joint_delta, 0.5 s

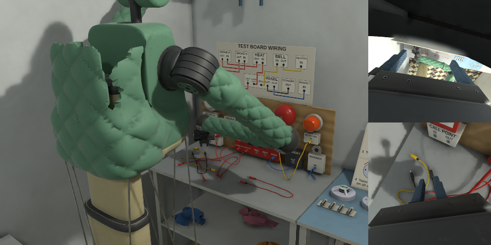R joints 49 18 -87 101 23 -62 49, 656 193 80, 44 37 -82, 65 -76 0, 24. L joints 126 18 -108 68 123 -97 47, 883 36 812, 0 0 -100, 0 -100 0, 110. Torso joints 922. Camera -861 -1030 921, 70 63 -34, 65 -76 -6

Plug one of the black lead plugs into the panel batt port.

R496500500492498508497500 L500500500499500500500500
